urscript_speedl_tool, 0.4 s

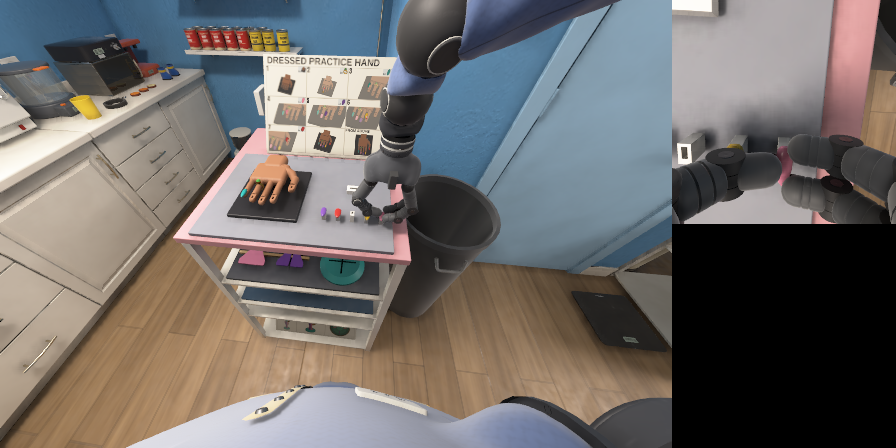R 111 393 381, 0 100 0, 99 0 -12, 1, tips 0 -13 159, 15 12 161, -15 9 160. Camera 432, 0 74 67, 100 0 0

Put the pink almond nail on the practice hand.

speedl(in_tool([-0.004, -0.050, -0.115, 0.13, 0.20, 0.00]), a=5)
rq_move(255)
set_thumb([0.000, -0.010, 0.007])
set_index([0.000, 0.007, 0.006])
set_middle([0.000, 0.009, 0.005])
